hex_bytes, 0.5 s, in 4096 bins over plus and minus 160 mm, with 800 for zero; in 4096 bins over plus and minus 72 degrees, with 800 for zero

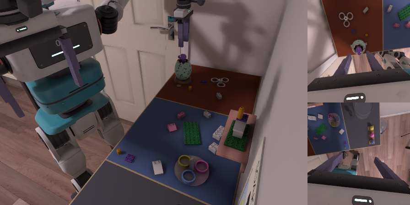R -252 261 369, 0 100 0, -70 0 -71, 128. L 119 437 1008, 0 100 0, -46 0 -89, 60. Base. Camera 1472, -5 63 77, 100 8 0

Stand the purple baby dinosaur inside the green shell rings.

done
